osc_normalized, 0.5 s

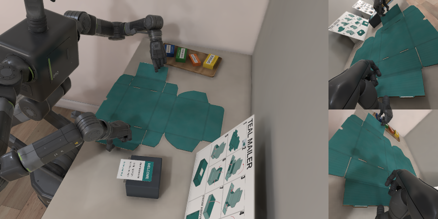R 434 -171 841, 7 2 -100, 33 94 5, 32, tips 14 14 108, 16 77 108, 6 44 75, -10 40 66, -22 39 59. L 400 314 841, 8 -1 -100, -46 89 -5, 33, tips 14 -13 108, 16 -78 107, 6 -44 74, -10 -40 66, -21 -39 60. Base. Camera 775 -734 1674, -20 67 -71, 94 33 4

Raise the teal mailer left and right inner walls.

[-0.020, 0.212, 0.078, -0.051, -0.007, 0.007, 0.49, 0.005, 0.006, -0.003, 0.000, 0.000, 0.000, 0.000, 0.000, 0.000, 0.000, 0.000, 0.000, 0.000, 0.000, 0.000, 0.008, -0.211, 0.081, 0.046, 0.007, -0.004, 0.49, 0.008, -0.009, -0.008, 0.000, 0.000, 0.000, 0.000, 0.000, 0.000, 0.000, 0.000, 0.000, 0.000, 0.000, 0.000, 0.000, 0.000, 0.000]
